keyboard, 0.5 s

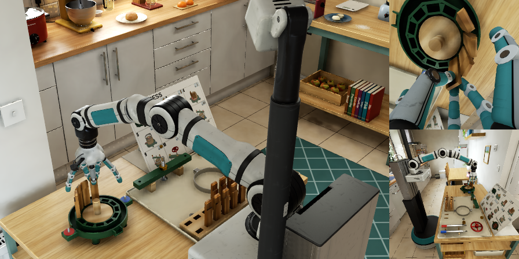R -361 1093 1455, 1 100 0, -27 0 96, 6, tips 0 -11 146, 89 -29 145, 6 9 147, -6 9 146, -89 -29 145. Base. Camera 1251, 0 52 85, 100 0 0

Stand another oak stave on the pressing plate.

> f5 s1 x6 thumb 0 -12 7 middle 6 9 5 ring -6 8 5
